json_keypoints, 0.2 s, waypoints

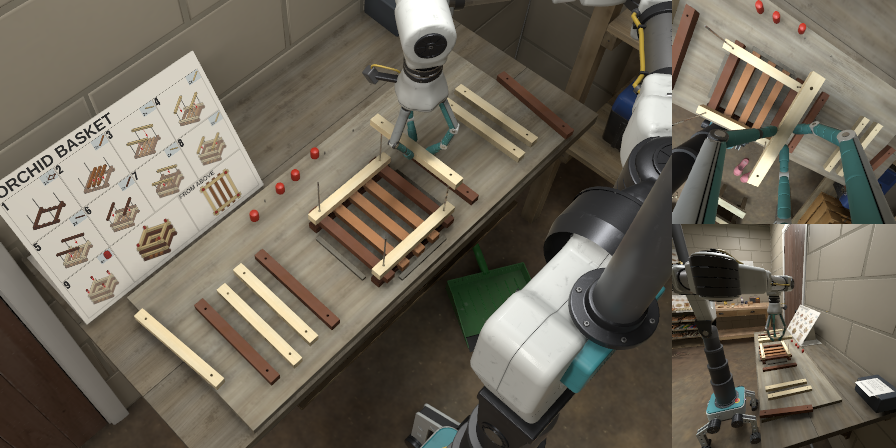R 418 -241 176, -1 -4 -100, 0 -100 4, 26, tips 0 -17 199, 18 10 199, -17 10 200. Base. Camera -75 430 1264, 38 -36 -85, -70 -71 -1
{"arm": {"points": [419.3, -236.1, 295.7, 418.4, -218.6, 174.8, 418.3, -264.3, 176.8], "thumb": [0.0, -17.3, 198.6], "index": [17.8, 10.1, 199.3], "middle": [-17.3, 10.3, 199.9]}, "base": [0.0, 0.0, 0.000]}

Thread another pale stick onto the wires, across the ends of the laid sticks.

{"arm": {"points": [419.0, -236.0, 288.3, 418.2, -225.8, 167.7, 418.1, -256.9, 169.1], "thumb": [0.0, -1.7, 193.7], "index": [11.9, -2.2, 195.7], "middle": [-12.0, -1.7, 197.3]}, "base": [0.1, 0.0, 0.000]}
